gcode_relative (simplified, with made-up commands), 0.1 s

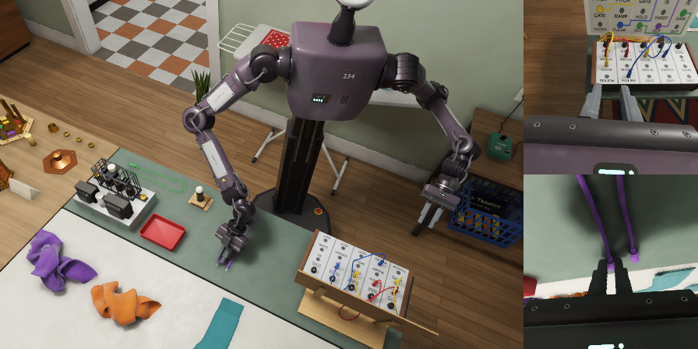R 484 -340 22, 51 -37 -78, 58 81 0, 10. L 423 360 236, 68 -40 -62, -51 -86 0, 26. Base. Camera 1021 -272 1277, -59 5 -80, 0 100 7

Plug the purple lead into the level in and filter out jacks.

T1 G91 G1 X-0.2 Y-0.1 Z11.9 A0.0 B-0.1 C0.5 S0.0
T2 G91 G1 X0.3 Y-1.8 Z-0.8 A0.0 B0.0 C-0.4 S31.0
